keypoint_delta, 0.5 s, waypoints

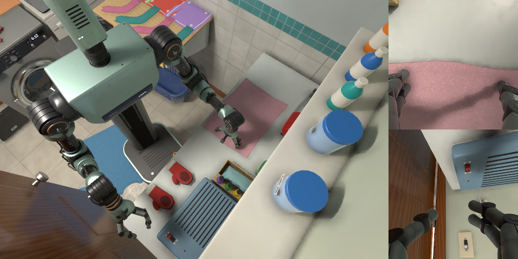R -208 939 -43, 49 64 -59, 76 0 64, 45, tips 0 -32 145, 12 31 146, -12 30 146. L 182 1155 406, 1 100 0, -77 1 63, 126, tips 0 75 146, 12 -73 146, -12 -73 147. Base. Camera 2033, 0 93 37, 100 0 0

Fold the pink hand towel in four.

R500500500497500497504500503t500500500i500500500m500501500 L492502490500500500500500500t500498500i500500500m500502500 B500500500
